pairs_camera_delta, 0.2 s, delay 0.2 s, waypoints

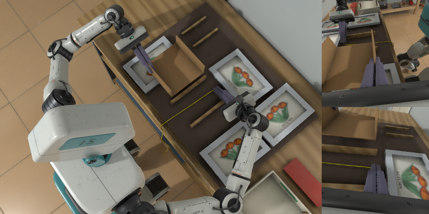R 236 -69 1395, -42 -48 77, 83 -54 13, 1. L -38 -152 1356, 53 78 33, -79 60 -15, 3. Base. Camera 2160, -5 -30 -95

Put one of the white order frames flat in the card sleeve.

R: position x=+29 y=-19 z=+5 rotation rx=+0.2 ry=+0.7 rz=+0.9 grip=-1 | L: position x=+1 y=+0 z=-1 rotation rx=+0.0 ry=+0.1 rz=+0.0 grip=-3 | base forward=+0 left=+0 turn_left=+0.0
